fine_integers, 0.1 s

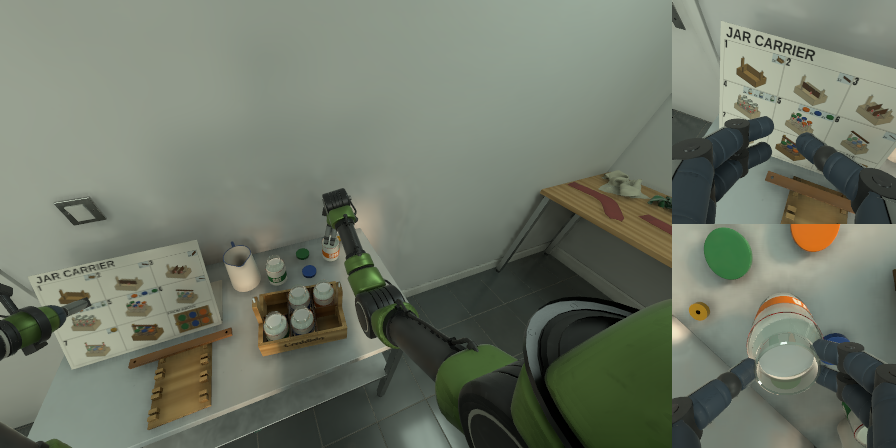R 775 -247 140, 8 12 -99, -87 49 -1, 41, tips 0 -28 144, 12 30 146, -12 30 146. L 563 417 330, 74 20 -64, 26 -97 0, 18, tips 0 18 145, 12 -17 147, -12 -17 147. Base. Head -20 41. Camera 116 -29 808, 71 -26 -66, -34 -94 0
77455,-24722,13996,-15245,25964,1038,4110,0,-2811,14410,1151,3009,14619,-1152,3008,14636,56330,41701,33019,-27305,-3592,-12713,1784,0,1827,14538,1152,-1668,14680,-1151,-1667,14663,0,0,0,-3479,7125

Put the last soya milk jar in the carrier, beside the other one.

73588,-21037,17749,-15797,25176,1066,2643,0,343,13033,1151,201,13712,-1152,201,13728,56247,41739,33033,-27305,-3602,-12736,1784,0,1832,14535,1151,-1668,14676,-1152,-1658,14660,1,-9,-1,-3477,7127
